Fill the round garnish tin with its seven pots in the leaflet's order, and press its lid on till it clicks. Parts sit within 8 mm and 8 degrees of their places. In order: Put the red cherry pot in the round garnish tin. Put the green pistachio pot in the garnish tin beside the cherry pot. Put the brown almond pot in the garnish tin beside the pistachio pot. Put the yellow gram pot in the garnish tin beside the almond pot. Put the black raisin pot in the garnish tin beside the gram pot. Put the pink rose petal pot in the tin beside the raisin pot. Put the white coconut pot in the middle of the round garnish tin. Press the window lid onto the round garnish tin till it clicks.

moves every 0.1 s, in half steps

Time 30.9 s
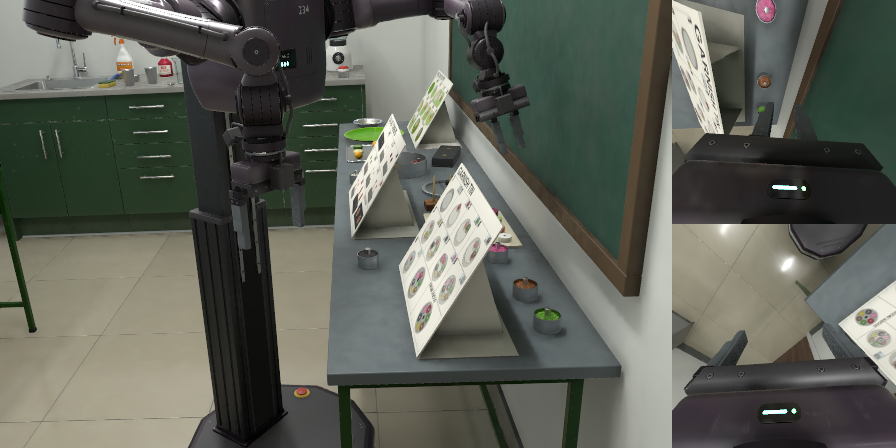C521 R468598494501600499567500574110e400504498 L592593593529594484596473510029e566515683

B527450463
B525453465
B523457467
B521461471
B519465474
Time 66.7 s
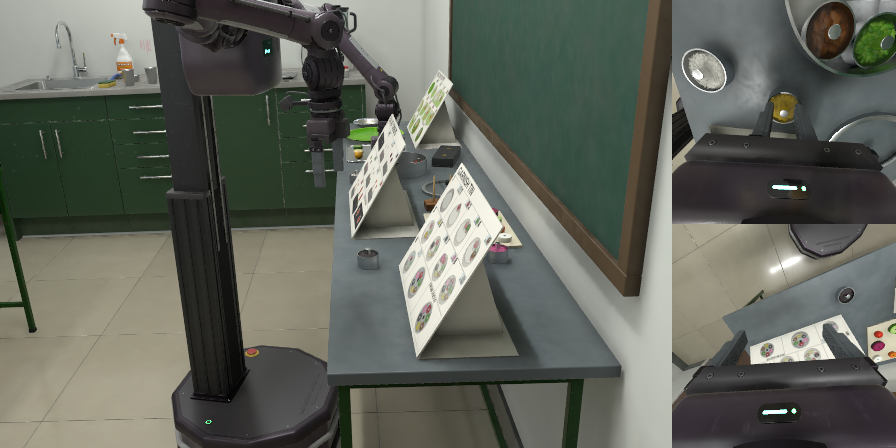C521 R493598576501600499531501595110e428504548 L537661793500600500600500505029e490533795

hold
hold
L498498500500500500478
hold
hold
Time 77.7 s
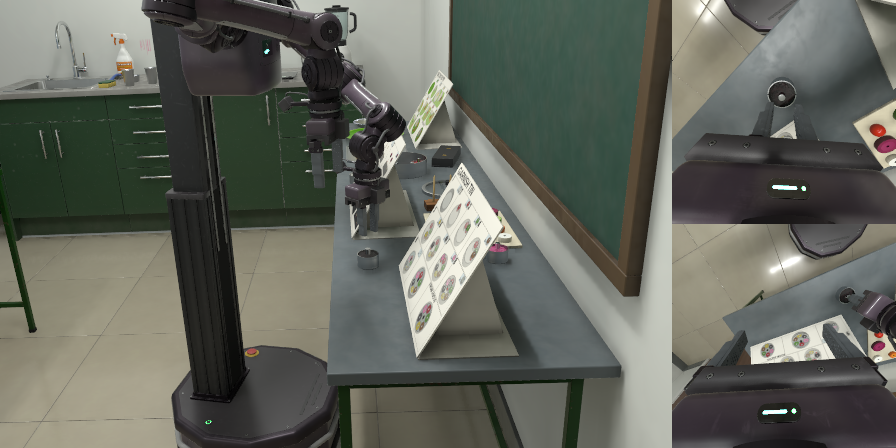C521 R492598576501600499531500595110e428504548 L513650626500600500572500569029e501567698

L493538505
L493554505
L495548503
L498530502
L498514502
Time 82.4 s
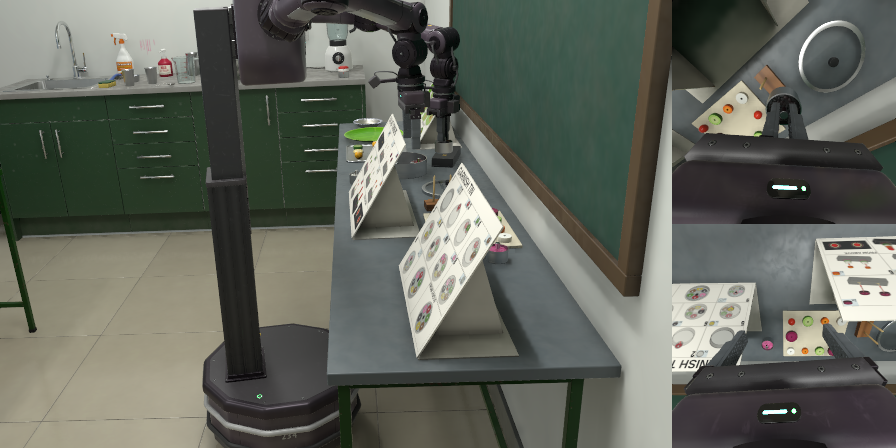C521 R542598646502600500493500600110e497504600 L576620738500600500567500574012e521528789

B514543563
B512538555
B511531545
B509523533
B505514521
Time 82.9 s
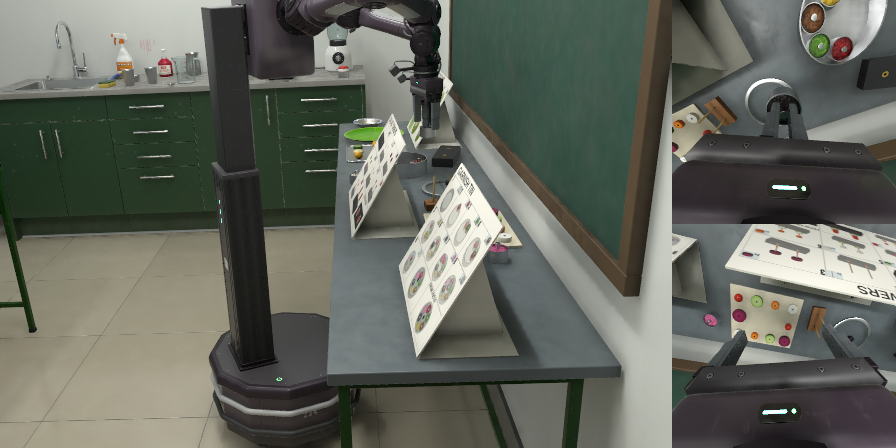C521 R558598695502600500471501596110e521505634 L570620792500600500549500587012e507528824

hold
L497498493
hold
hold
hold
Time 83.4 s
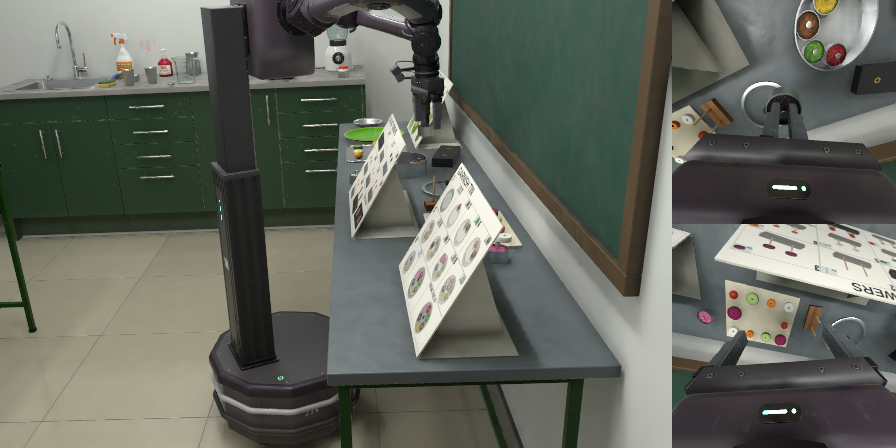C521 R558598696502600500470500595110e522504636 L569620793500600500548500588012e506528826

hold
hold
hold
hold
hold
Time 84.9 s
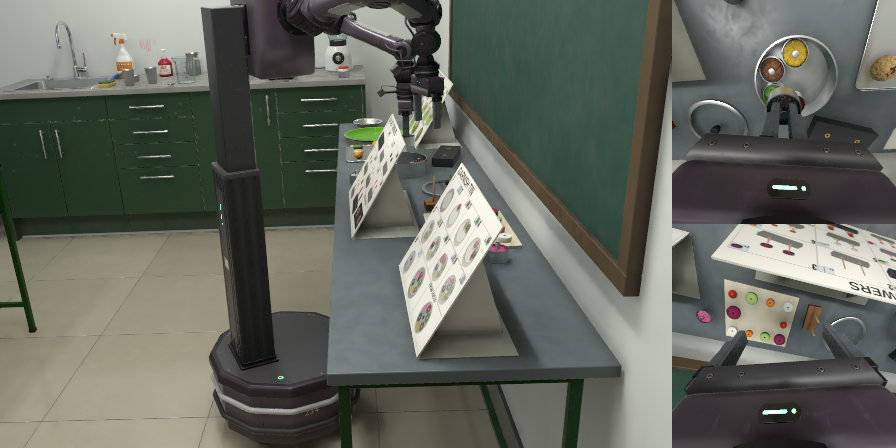C521 R558598697502600500470500595110e522504637 L555636826500600500512500599012e491535849

L464536574500476500500
L468530565500478500500
L476520546500484500500
L486510528500490500500
L491504512
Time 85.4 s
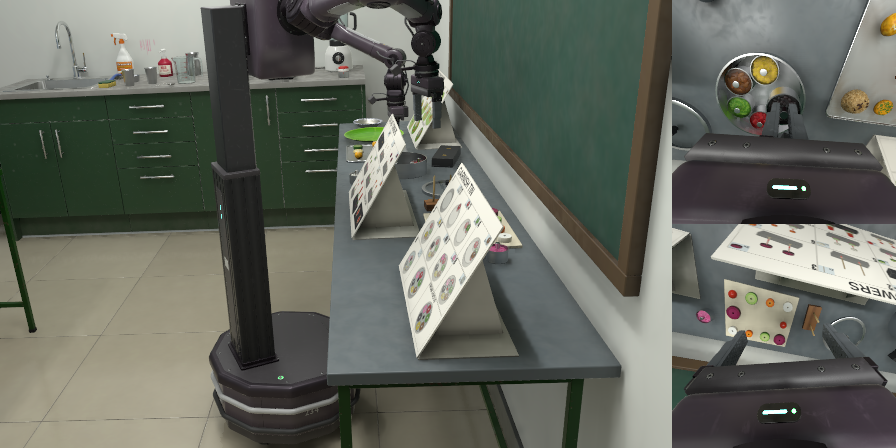C521 R558598697502600500470501595110e522504637 L548644840500600500495500600012e484539855

hold
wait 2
L498498500
hold
hold
L496510501
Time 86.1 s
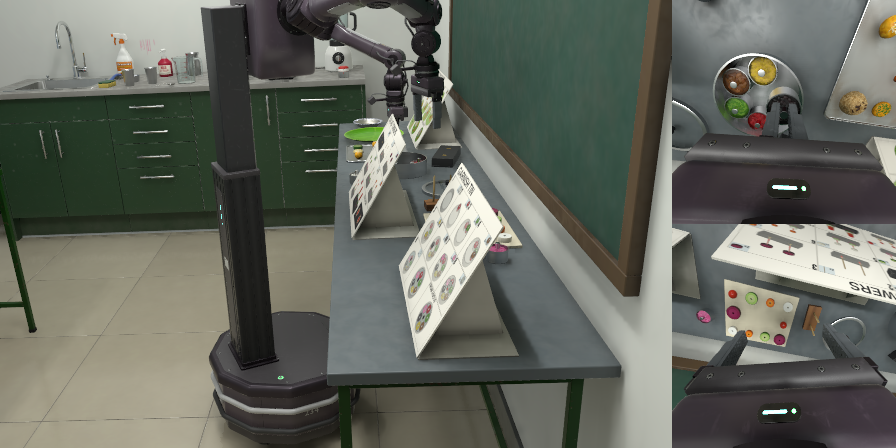C521 R558598697502600500469501595110e522504637 L548644841500600500494500600012e484539855

L495524503500500498500
L495538503
L495548503
L494552501
L492546500
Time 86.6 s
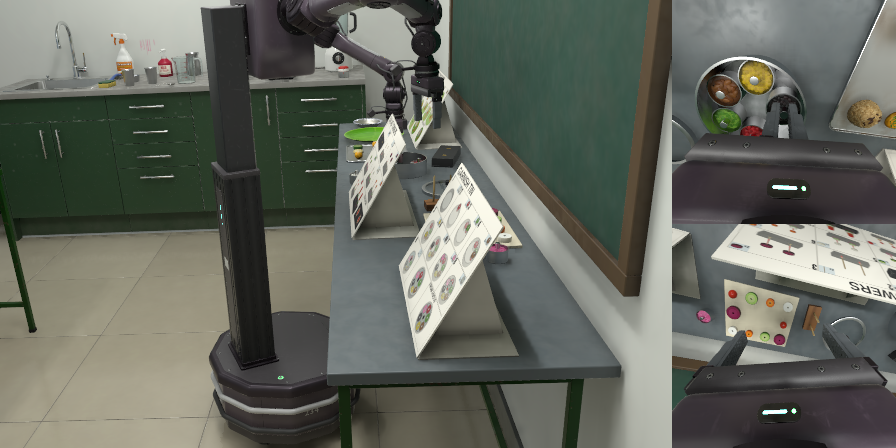C521 R558598697502600500469501595110e522504637 L547655842500600500494500600012e485545852

L489534502
L489522504500500500514
L491512502
hold
hold
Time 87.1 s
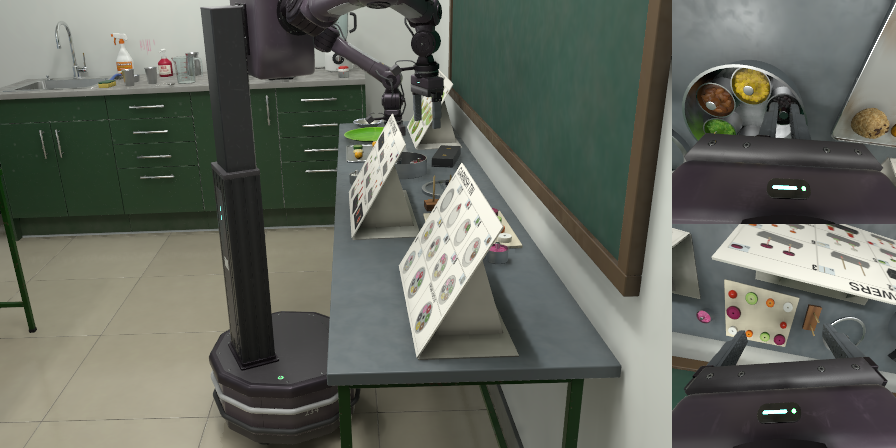C521 R558598697502600500469500595110e522504637 L546661842500600500494500600024e485548850

hold
hold
L496496499e505494497
L496484499e504486503
L496468501
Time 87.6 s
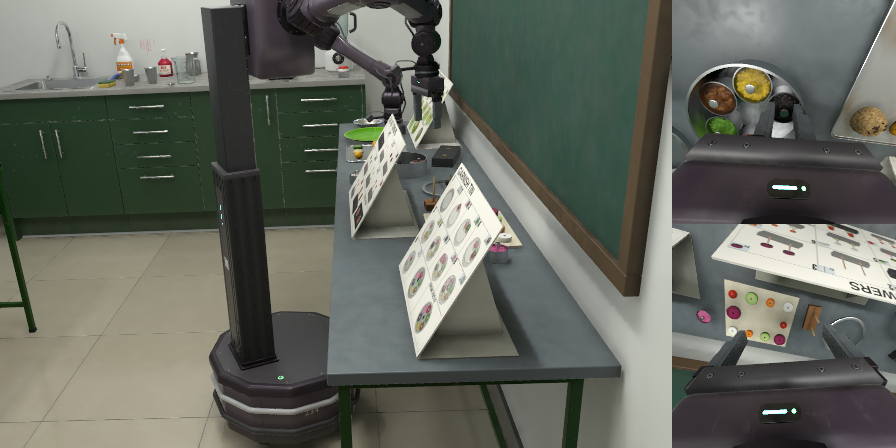C521 R558598697502600500469501595110e522504637 L546660842500600500494500600026e485547851

L492444498500498500500
L487422493500496500500
L471412484500490500500
L455412472500482500503
L449420469500480500500e466462534
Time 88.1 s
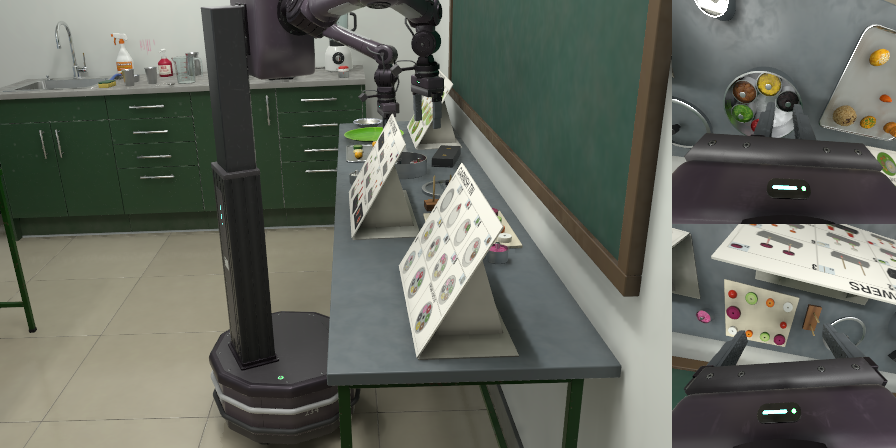C521 R558598697502600500469500595110e522504637 L539637837501600500484500599026e477537861

L453430472500482500500e472470525
L465450480500486502500e481486514
L478472487500492502500e492490507
L489488494500496502500
hold
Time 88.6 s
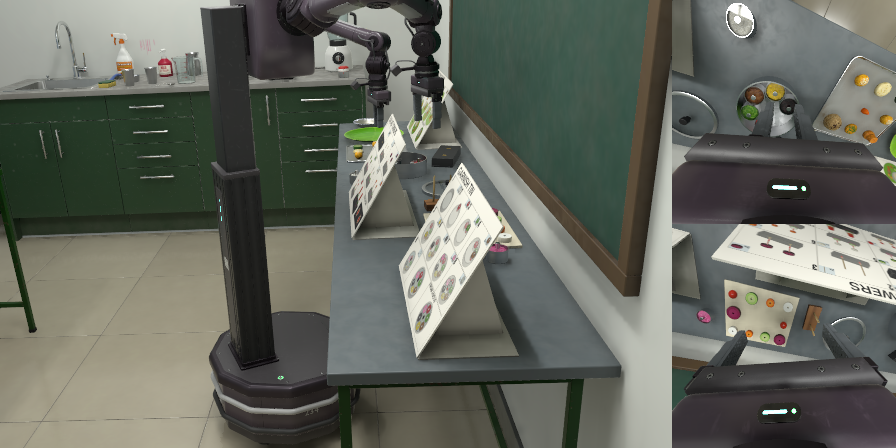C521 R558598697502600500470501595110e522504637 L532628833500600501475499597029e472532865

hold
hold
hold
hold
B501498498
B502493490
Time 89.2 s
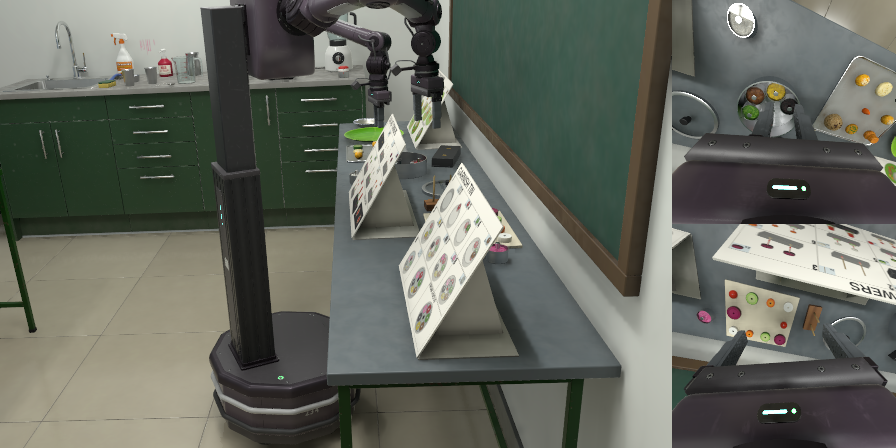C521 R558598696502600500470501595110e522505636 L533628832500600500475500597029e472532865

B503484479
B505475468
B507467459
B508461450
B509455442
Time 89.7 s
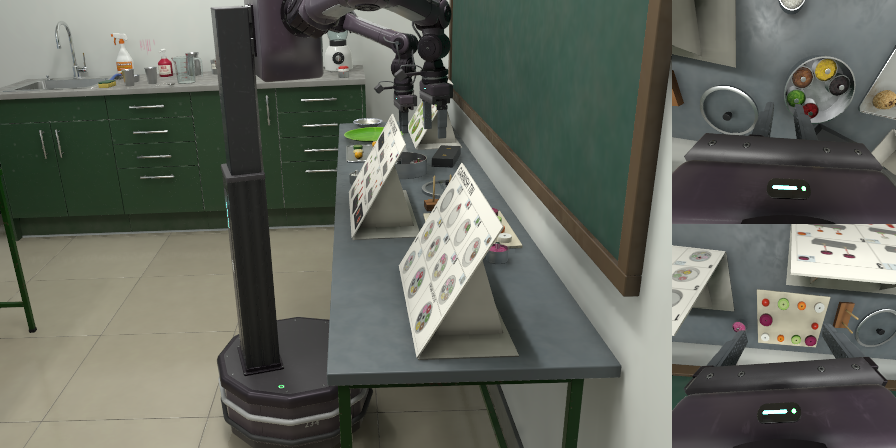C521 R560598669502600500483501598110e516505614 L552628807500600500488500599029e497532847

B510450435
B510446430
B510443427
B510441425
B510441423
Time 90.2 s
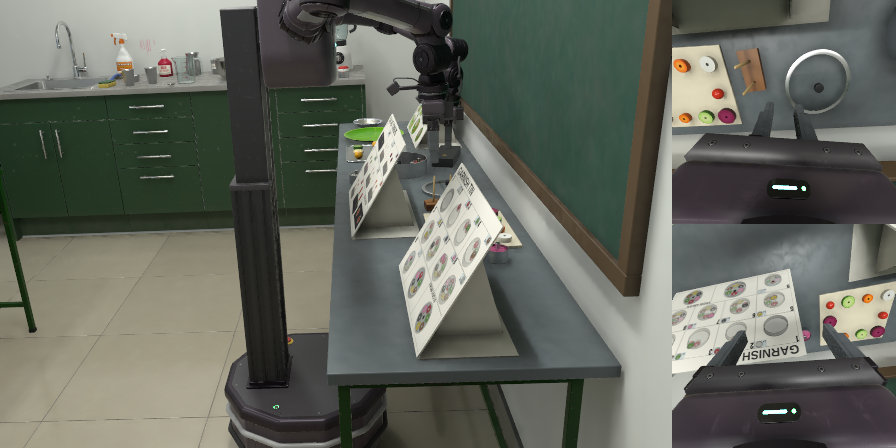C521 R549598607501600499513501599110e493505572 L583628741500600501518500598029e538532802

B510441423
B510443427
B510446431
B509451436
L499498506498500500500 B508457443
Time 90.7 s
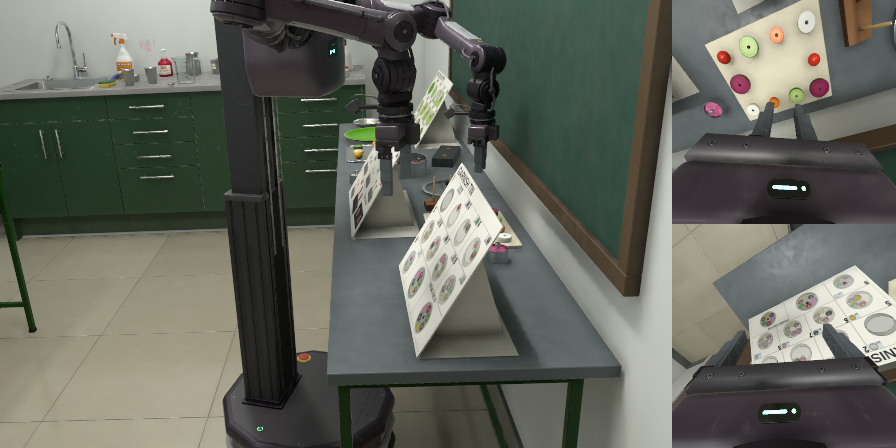C521 R526598559501600499537500593110e459505536 L593628681500600501542499591029e567532745

B507463451
B506469460
L499500506 B505476469
B504485480
B502493491
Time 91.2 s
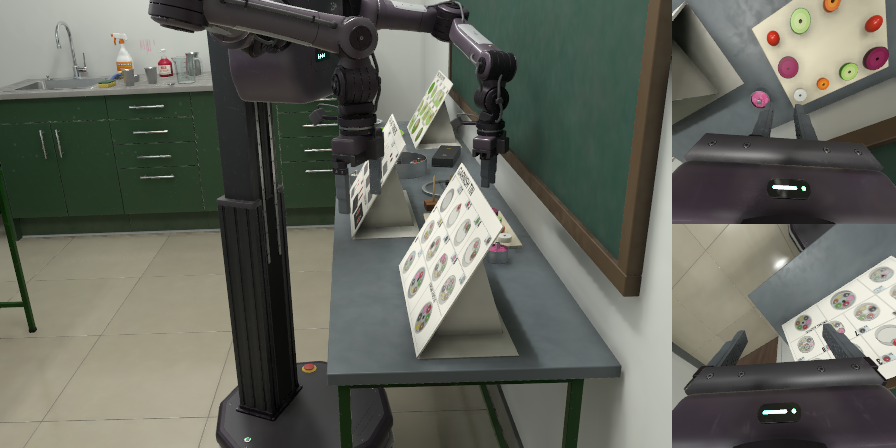C521 R507598535501600499550500586110e439504523 L591628645500600500555499583029e574532714

hold
hold
hold
hold
hold
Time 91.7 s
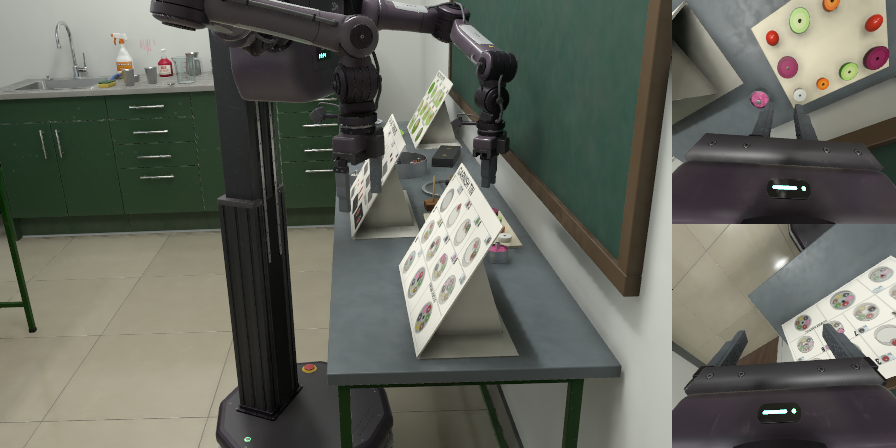C521 R508598536501600499550501586110e438505522 L591628647500600500555500584029e575532713

hold
hold
hold
hold
L498506498
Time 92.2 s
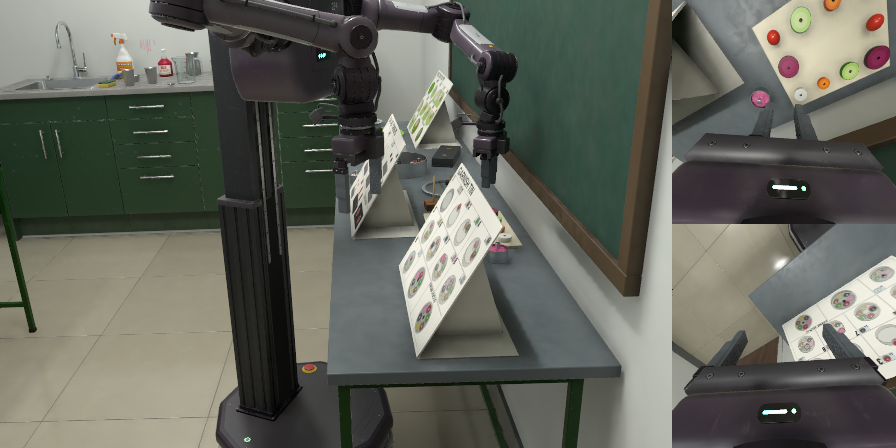C521 R507598536501600499550501586110e438505522 L591628646500600500555500584029e575532713

L500514488500498500500
L501526476500494500500
L503540464500492500500
L504552454500490500500
L505558448500488500500
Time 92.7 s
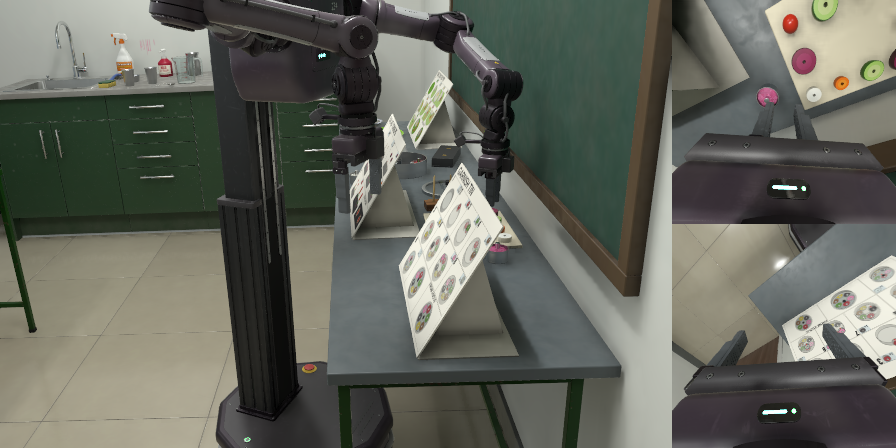C521 R507598536501600499550501586110e438504522 L592639636500600500549500587029e575538703

L504552452498490500500
L502544460498492500500
L501530474498494498500
L501516486500496498500
L501506496500498500500
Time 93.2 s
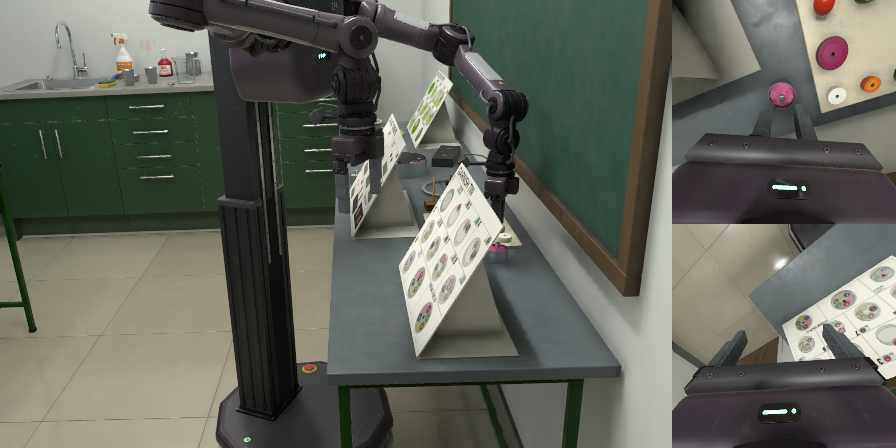C521 R507598535501600499550500586110e438505522 L593648627500600500543500590029e573545690

hold
hold
hold
L498510500
L498526498
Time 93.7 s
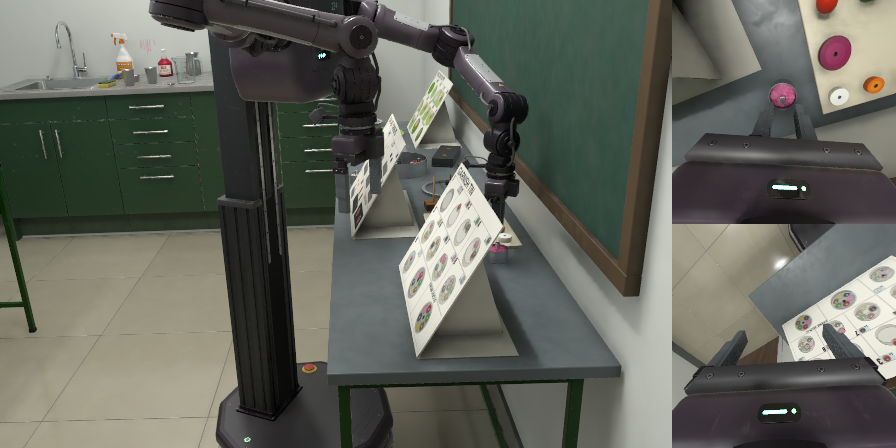C521 R507598536501600499550501586110e438505522 L593650627500600500543500590029e573545689

L496544497
L498554498498500498500e487524473
L498546502
L500530502
L499514504
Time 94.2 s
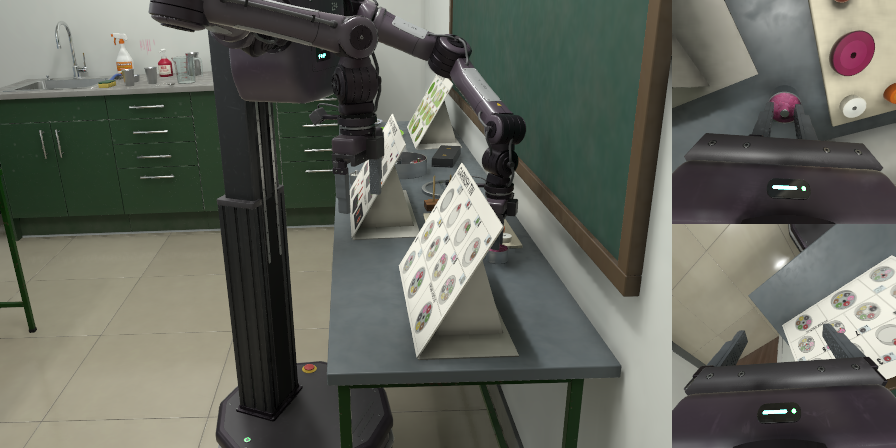C521 R507598536501600499550501586110e438505522 L593662626500600500543500590029e570551685

L498502502
hold
L500498502500500500478
hold
hold
hold
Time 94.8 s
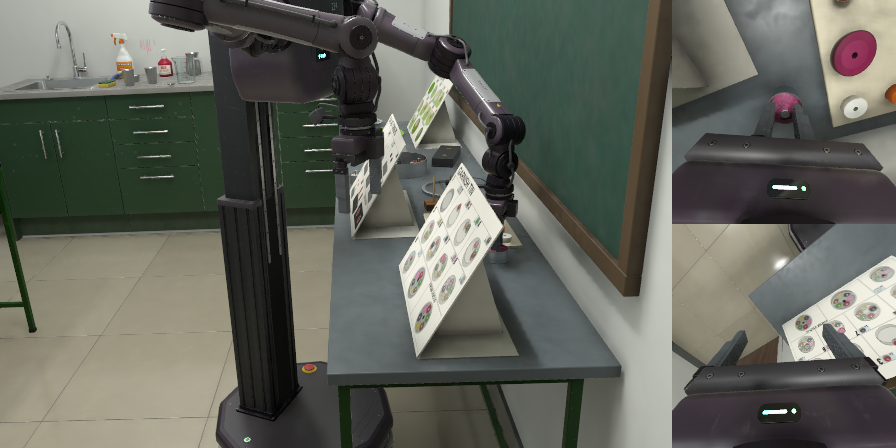C521 R507598536501600499550500586110e438505522 L593662626500600500543500590018e570551684

hold
hold
L497496504
L497486504
L500472502
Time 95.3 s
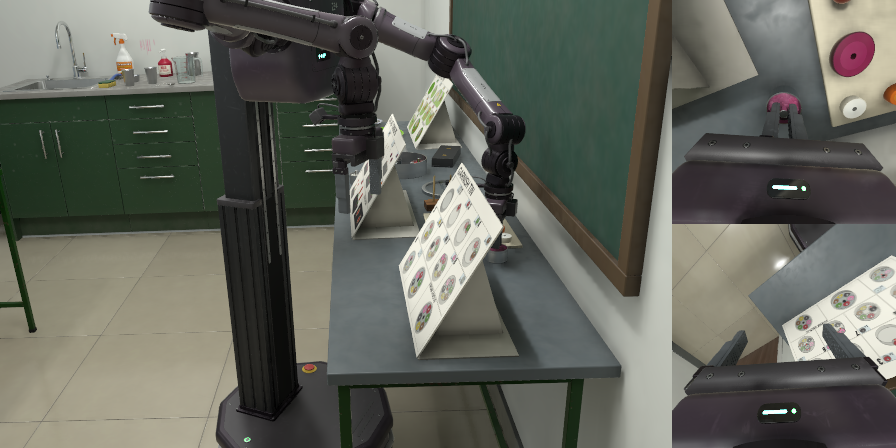C521 R507598536501600499550501586110e438505522 L593661626501600500543500590012e570551685

L500448502
L497424505
L499412522500504500500e520452539
L499412543500508502500e520446553
L500418561500508502500e512454568
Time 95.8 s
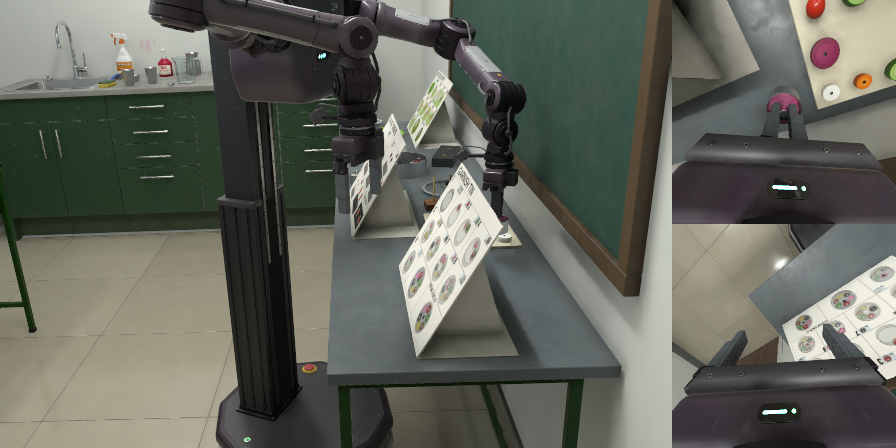C521 R507598535501600499550500586110e438505522 L593641630501600499546500589012e575540696

L499428571500506500500
L499438571500504500500
L501444564
L501460545
L499476526
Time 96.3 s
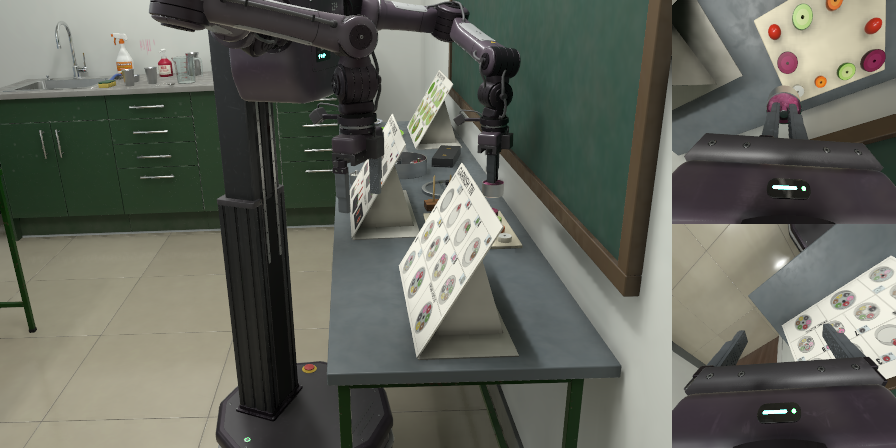C521 R507598536501600499550501586110e438505522 L593625647501600499549500587012e574531715

L500490512
L499496504
hold
hold
hold
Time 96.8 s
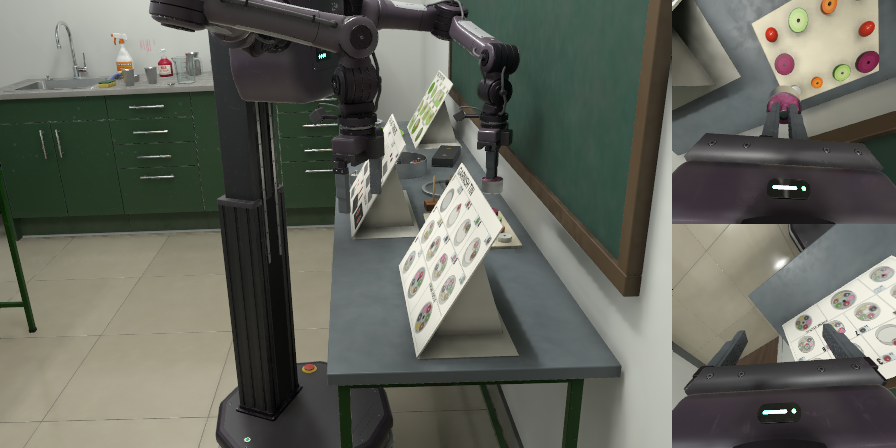C521 R507598536501600499550501586110e438505522 L593624649500600500549500587012e574531716

B499505507
B498513518
B497523531
B496532543
B494539553
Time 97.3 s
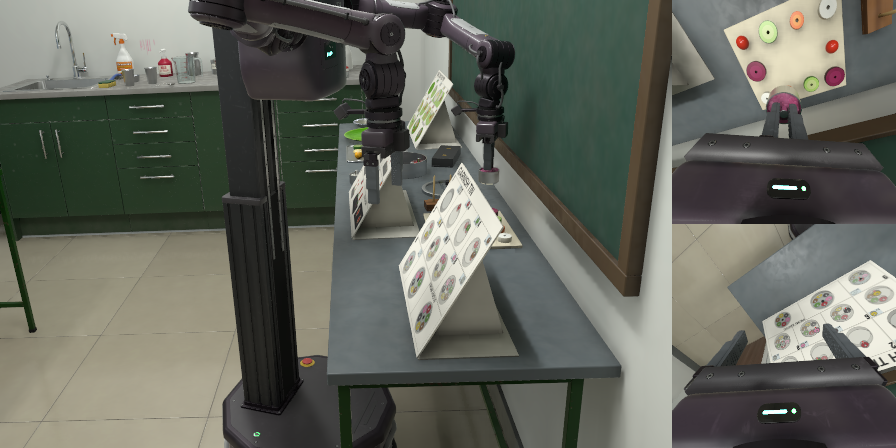C521 R523598552501600499541500591110e453504530 L596624674501600500539500592012e570531735

B493545562
B492549568
B491552571
B490553572
B491552572
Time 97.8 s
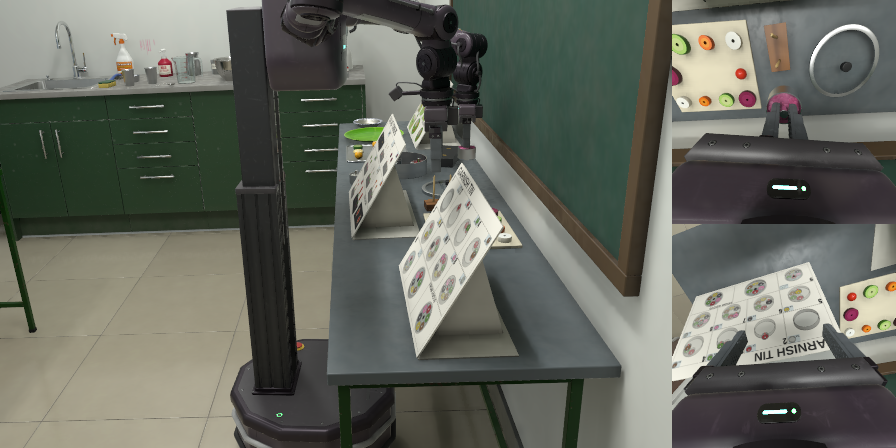C521 R553598601501600499515501599110e490505559 L591624737501600500513500599012e550531788

B491549570
B492546564
B493541556
B495534547
B496526537
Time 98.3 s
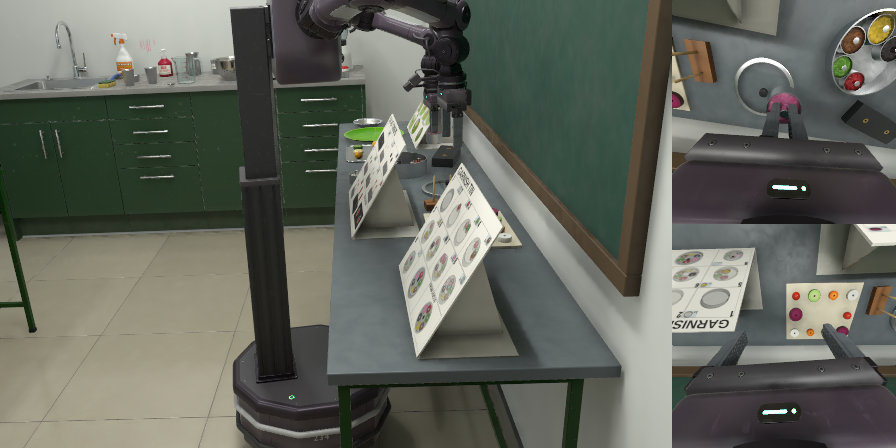C521 R567598645502600499492501600110e517505592 L574624787501600499491501600012e521531829

B498517524
B499508511
hold
hold
hold
